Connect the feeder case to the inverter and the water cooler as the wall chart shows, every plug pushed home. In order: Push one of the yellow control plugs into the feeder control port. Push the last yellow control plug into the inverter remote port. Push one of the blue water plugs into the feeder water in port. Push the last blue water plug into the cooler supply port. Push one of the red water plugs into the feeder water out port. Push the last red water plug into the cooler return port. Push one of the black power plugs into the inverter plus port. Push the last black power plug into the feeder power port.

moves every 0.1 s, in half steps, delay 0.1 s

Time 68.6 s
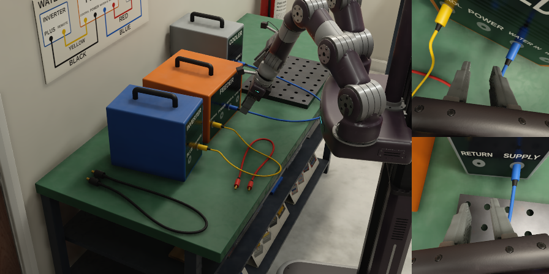C534 R555760764439579503506500600032e601652731 L534763677463593504509499600032e575652640

R524492417500460500500 L509504441498464482500
R522492417500460500500 L507506441500464483500
R522492418498460499500 L507506441501464485500
R524492419498460499500 L508506439500462487500
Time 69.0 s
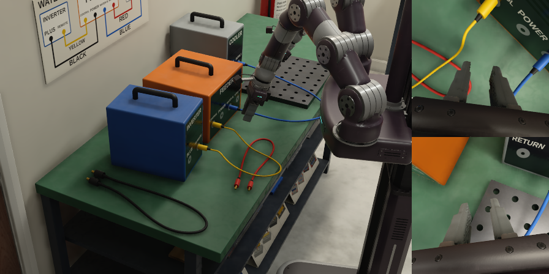C534 R559759750440579489482500598032e603649728 L535765667472596497486499599032e572650636

R526492418498458499500 L508506439499462491500
R526492418497458501500 L506504438500462494500
R526494418498460499500 L506504438501460496500
R526492418500460500500 L504504437500460500500
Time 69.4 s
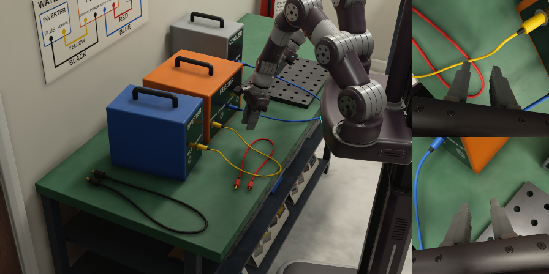C534 R564757734446579472455500589032e603646726 L536766654479597491459499591032e569648632

R526492420500460500500 L504504437497462503500
R527492421500460500500 L504504437494462504500
R529492421498460499500 L503504439493462506500
R527492421498458499500 L505504440493464508500
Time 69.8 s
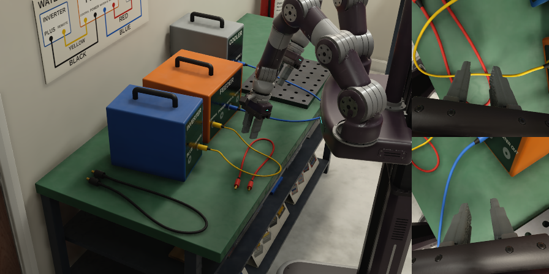C534 R569756717455579459432500573032e602643722 L537767642480596483435500576032e567648630

R527492421498458499500 L505502440490464509500
R529492421500460500500 L503502439488464510500
R529492423500460500500 L503502439485466512500
R529492421500460500500 L505502440483466511500
